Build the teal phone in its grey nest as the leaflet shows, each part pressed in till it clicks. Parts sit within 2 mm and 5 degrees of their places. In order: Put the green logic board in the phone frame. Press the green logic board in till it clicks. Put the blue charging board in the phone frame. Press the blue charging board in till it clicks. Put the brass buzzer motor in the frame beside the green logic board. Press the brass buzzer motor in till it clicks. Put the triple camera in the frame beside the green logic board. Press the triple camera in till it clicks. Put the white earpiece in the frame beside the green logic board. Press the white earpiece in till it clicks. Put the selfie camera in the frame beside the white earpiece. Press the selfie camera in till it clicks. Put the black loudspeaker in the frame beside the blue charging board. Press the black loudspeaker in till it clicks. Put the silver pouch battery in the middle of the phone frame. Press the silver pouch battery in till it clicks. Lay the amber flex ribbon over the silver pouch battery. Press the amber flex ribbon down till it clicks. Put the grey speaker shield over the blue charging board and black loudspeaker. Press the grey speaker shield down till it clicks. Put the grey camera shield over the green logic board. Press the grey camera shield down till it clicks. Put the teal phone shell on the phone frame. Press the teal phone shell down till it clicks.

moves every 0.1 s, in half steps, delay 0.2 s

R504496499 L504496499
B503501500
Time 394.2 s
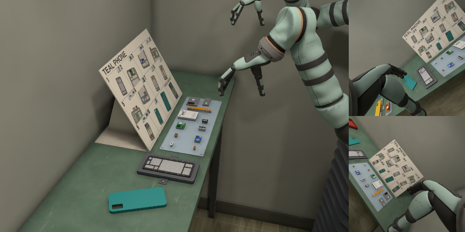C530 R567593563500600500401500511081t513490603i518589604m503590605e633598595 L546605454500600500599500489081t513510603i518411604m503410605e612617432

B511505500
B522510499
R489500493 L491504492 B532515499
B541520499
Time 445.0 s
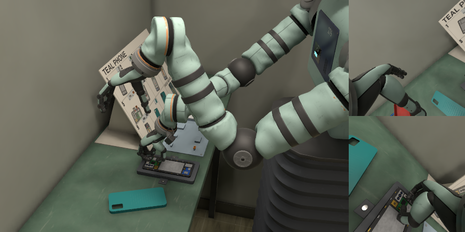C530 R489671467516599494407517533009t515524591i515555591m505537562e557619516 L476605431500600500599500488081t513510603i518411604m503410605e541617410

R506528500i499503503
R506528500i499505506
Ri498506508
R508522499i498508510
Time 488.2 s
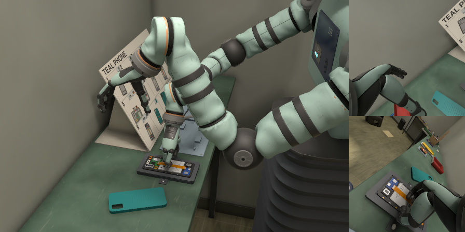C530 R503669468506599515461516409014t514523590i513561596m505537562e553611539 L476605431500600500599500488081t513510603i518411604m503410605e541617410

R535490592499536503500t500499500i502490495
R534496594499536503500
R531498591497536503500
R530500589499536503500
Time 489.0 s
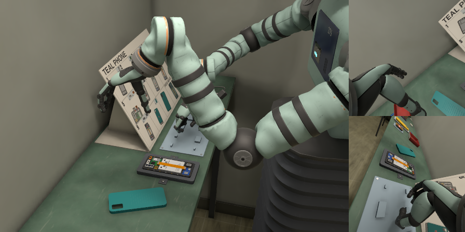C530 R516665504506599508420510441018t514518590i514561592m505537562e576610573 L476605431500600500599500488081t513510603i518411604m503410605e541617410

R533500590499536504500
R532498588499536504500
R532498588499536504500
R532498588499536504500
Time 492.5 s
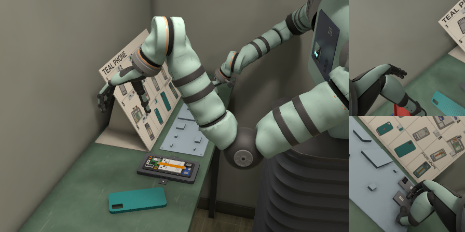C530 R537675568501600500404501527012t514522591i515556592m505537562e621601591 L476605432500600500599500488081t513510603i518411604m503410605e541617410

Rt500503499i500497499
Rt500504499m500500497
R502494499t500503499i500497499m500500497
R502490499
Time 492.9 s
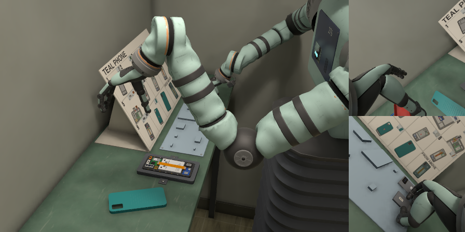C530 R537675568501600500404501527011t514522590i515555591m505537559e621601591 L476605432500600500599500488081t513510603i518411604m503410605e541617410

R501478497m500500498
R499466492m500500498
R496458470
R489456442
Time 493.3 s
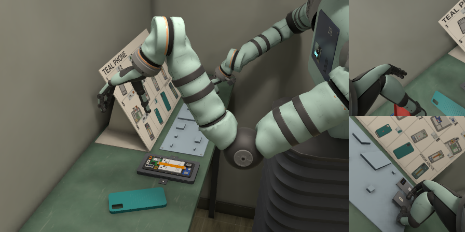C530 R537672568501600500404501527011t514522590i514555592m505537557e621599592 L476605432500600500599500488081t513510603i518411604m503410605e541617410

R483470419
R482486403
R479492395
R479496395
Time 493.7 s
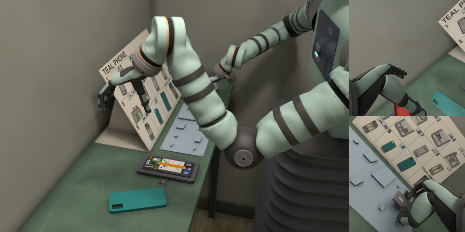C530 R534665554501600500404501527011t514522590i514555592m505537556e617603590 L476605431500600500599500488081t513510603i518411604m503410605e541617409

R481496394e449568441
R481496394e446562434
R479498395501500502500e448560427
R479498395e448556421
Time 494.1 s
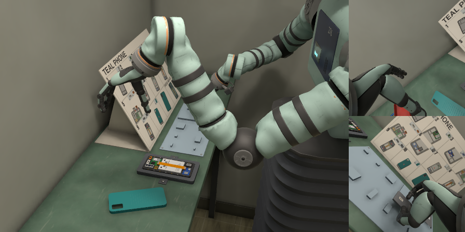C530 R529665531501600500404501527011t514522590i514555592m505537556e607619579 L476605432500600500599500488081t513510603i518411604m503410605e541617410

R480498397e450548415
R480496397e453538412
R482496396e455530412
R482496396e457522411
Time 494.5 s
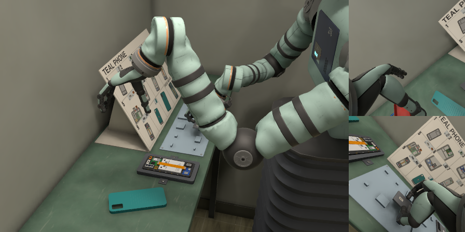C530 R523665506500600501404500527011t514522590i514555592m505537556e593633556 L476605431500600500599500488081t513510603i518411604m503410605e541617410

R480496397e457514411
R480498397e459506410
R480498397e460500412
R481498399e461492416
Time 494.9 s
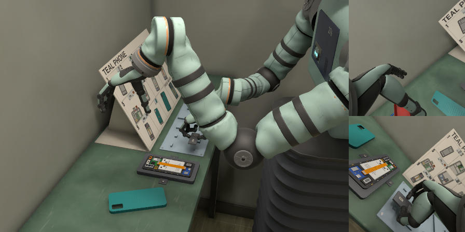C530 R519665486500600501404500528011t514522590i514555592m505537556e586636541 L476605431500600500599500488081t513510603i518411604m503410605e541617410

R483502411e467486427
R487508424e472484442
R492516452
R497522480
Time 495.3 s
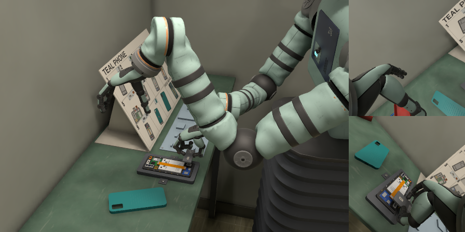C530 R514666463500600501404500528011t514522590i514555592m505537556e576634519 L476605431500600500599500488081t513510603i518411604m503410605e541617410

R501514496
R503504501
hold
hold
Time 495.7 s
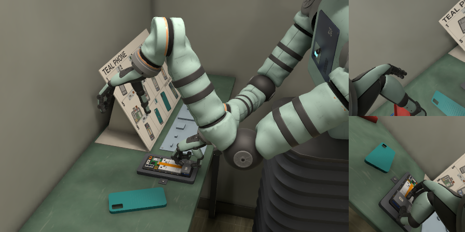C530 R514670460500600501404500527011t514522590i514555592m505537556e575634517 L476605431500600500599500488081t513510603i518411604m503410605e541617410

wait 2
R503496503
hold
R501498504
hold
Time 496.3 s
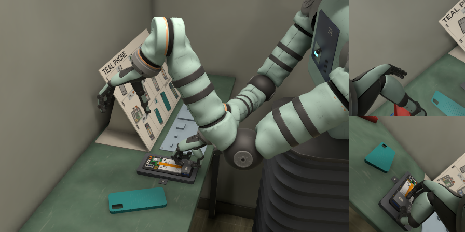C530 R514670460500600500404500527011t514522590i514555592m505537556e575634517 L476605431500600500599500488081t513510603i518411604m503410605e541617410

hold
hold
R502500499
R504504501502502499500
R504506501
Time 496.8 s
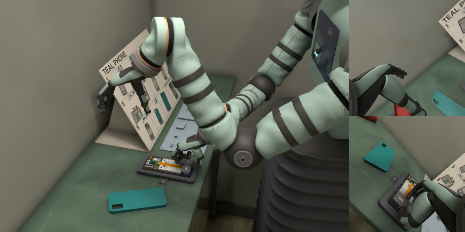C530 R514670460500600500404500527011t514522590i514555592m505537556e575634518 L476605431500600500599500488081t513510603i518411604m503410605e541617410

R503506501t500501499
Rt500501500i500499500
Rt500499500i500501500
Rt500498500i500502500
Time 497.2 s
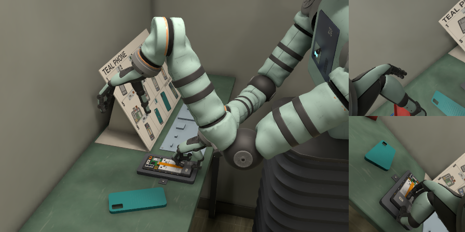C530 R514672460500600501404500528011t514522590i514555592m505537556e575634517 L476605431500600500599500488081t513510603i518411604m503410605e541617410

Rt500497500i500503500
Rt500497500i500503500
Ri499504500
Ri499504500
hold
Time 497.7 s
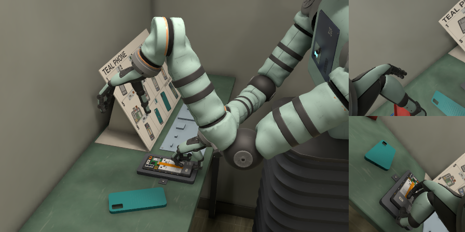C530 R514672460500600501404500528016t514519590i514558591m505537556e575634517 L476605431500600500599500488081t513510603i518411604m503410605e541617410

R502492499
R502488499
R510486499495500491500m500500503
R520488497491500480500m500500505
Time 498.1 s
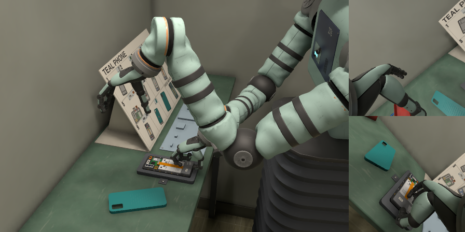C530 R514671460500600501404500528017t514519590i514561591m505537556e575634517 L476605431500600500599500488081t513510603i518411604m503410605e541617410

R524490496492500477500i500499500m500500505e498498494
R523494494494500483500m500500504e489494504
R514498497497500491500e492496503
R504498501e496498501
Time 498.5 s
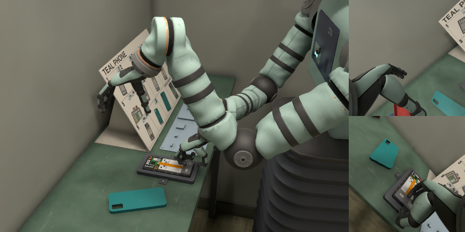C530 R518669459513599496405514528017t514519590i514561591m505537560e576634516 L476605431500600500599500488081t513510603i518411604m503410605e541617410

Rm500500501
hold
R503498501
R503506501
R503516501
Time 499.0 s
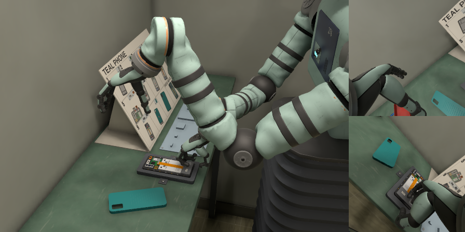C530 R519669459516599495405517528017t514519590i514560591m505536562e575634516 L476605431500600500599500488081t513510603i518411604m503410605e541617410

R503522501
R503528501499500498500
R504528501i499503503
R506526500i499504506
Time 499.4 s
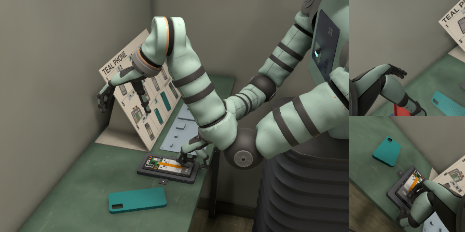C530 R519671459515599495405516528016t514519590i515558588m505536562e575634517 L476605431500600500599500488081t513510603i518411604m503410605e541617410

Ri498506508
Ri498507509
R508522499i498508509
Ri498510510
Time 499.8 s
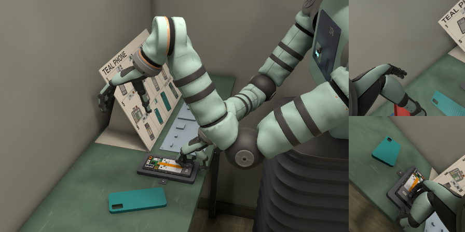C530 R518672459514599495405514528015t514519590i515556586m505536562e575633517 L476605431500600500599500488081t513510603i518411604m503410605e541617409

Ri497511510
Ri497512510
R506522500
R506500500i497513509
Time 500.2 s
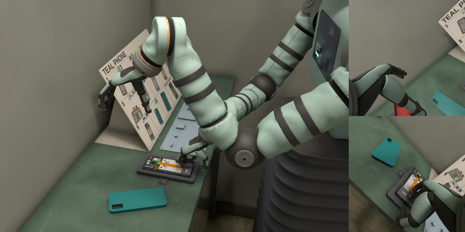C530 R518672459513599495405514528015t514519590i515556588m505536562e575634517 L476605431500600500599500488081t513510603i518411604m503410605e541617409

R507476508501500496500t499499500i497514508
R503464541t500499500
R502460575502500499500i500505500e515508550
R505474597501500504500i501495496
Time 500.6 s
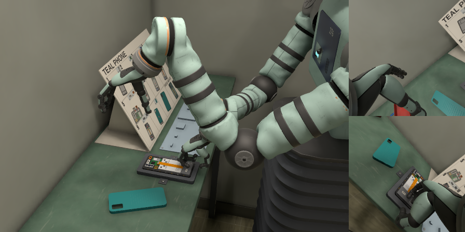C530 R519669459514599495405515528019t514519590i513564596m505536562e576634517 L476605431500600500599500488081t513510603i518411604m503410605e541617409

R507488607502500506500i502492495
R507496607503500503500i501493496e526500588
R504498606503500503500e523492592
R502498607503500503500e527484592
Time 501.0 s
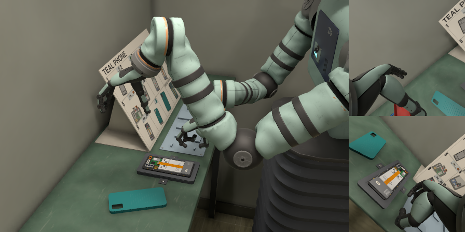C530 R520664482512599496405512528020t514518590i513563593m505536562e583636536 L476605431500600500599500488081t513510603i518411604m503410605e541617410

R502498607501500504500e531478591
R502498607501500504500e532472588
R504498606503500503500e535468585
R504496606504500505500
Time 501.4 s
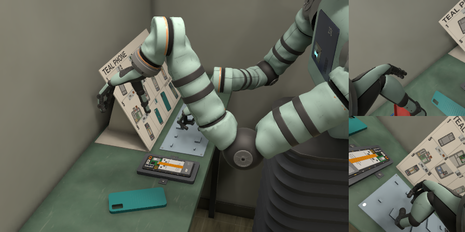C530 R520664502509600497404510528019t514518590i514561592m505536562e587633552 L476605431500600500599500488081t513510603i518411604m503410605e541617409

R504498606502500506500
R504498604501500504500
R504498604503500503500
R504498604504500505500
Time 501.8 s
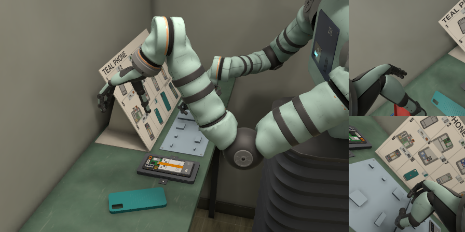C530 R520664526506600498404506528019t514518590i514561592m505536562e596625570 L476605431500600500599500488081t513510603i518411604m503410605e541617410

R504498604502500506500e538444555
R505496595501500504500
R503496583501500504500
R503500558
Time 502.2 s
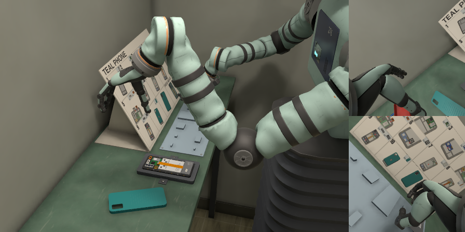C530 R520664549503600500404502527019t514518590i514561592m505536562e605614582 L476605431500600500599500488081t513510603i518411604m503410605e541617410

R503502535
R503502516503500501500
R501498502
hold
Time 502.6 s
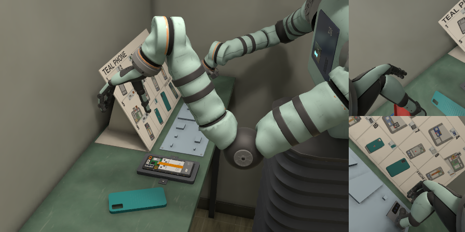C530 R521665564501600500404501527019t514518590i514561592m505536562e610607588 L476605432500600500599500488081t513510603i518411604m503410605e541617410

hold
hold
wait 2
R503496495
hold
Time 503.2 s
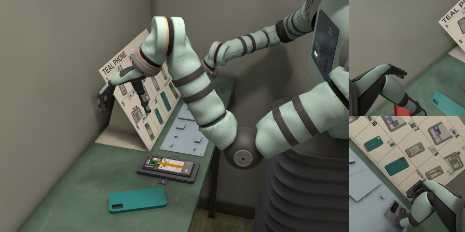C530 R521665564500600501404500527019t514518590i514561592m505536562e610607588 L476605432500600500599500488081t513510603i518411604m503410605e541617410

hold
hold
R501520497498500501500
R501540497498502501500
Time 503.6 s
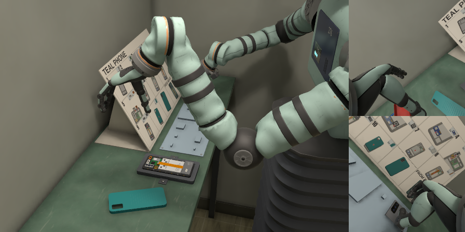C530 R521665564500600501404500527019t514518590i514561592m505536562e610607587 L476605432500600500599500488081t513510603i518411604m503410605e541617410

R501542497
R501534497
R501518497
hold
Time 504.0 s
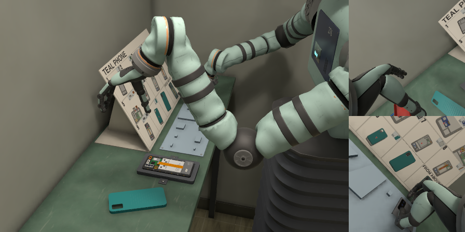C530 R520674564500600500404500528019t514518590i514561592m505536562e610612584 L476605432500600500599500488081t513510603i518411604m503410605e541617410

hold
Rt500499500i501497499
Rt500501500i501495499
Ri501495500
Rt500503500i500495500
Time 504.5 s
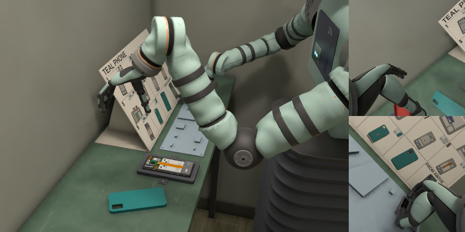C530 R521674563500600500404500528018t514518590i514560592m505536562e610613584 L476605432500600500599500488081t513510603i518411604m503410605e541617410

Rt500504500i500495500
Rt500501500i500499499
Rt500503499i501497498m500500498
R502498499i501496498m500500497
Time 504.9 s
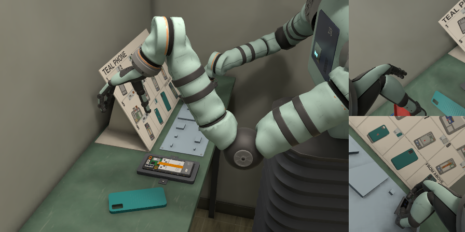C530 R521674563500600500404500528015t514519591i514557592m505536562e610613584 L476605431500600500599500488081t513510603i518411604m503410605e541617410

Rt500504499i501495498
Ri501494498m500500497
R502496499t500503499m500500497
R502494499
R501490497
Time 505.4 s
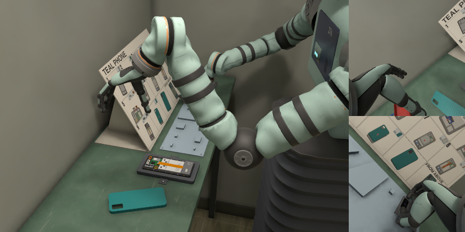C530 R521674564500600500404500528015t514520591i515557592m505537559e610613584 L476605431500600500599500488081t513510603i518411604m503410605e541617410

R501478496m500500497
R499466492
R493460473
R485460448
